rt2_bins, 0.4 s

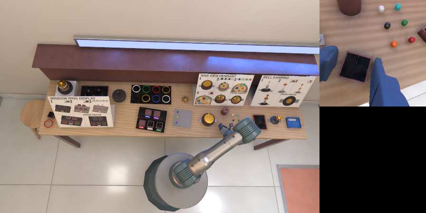R 426 -360 37, 51 -23 -83, -41 -91 0, 57. Base. Camera -63 192 1630, 36 0 -93, 12 -99 4

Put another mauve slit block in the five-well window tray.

0 128 127 119 128 128 127 93 128 128 128
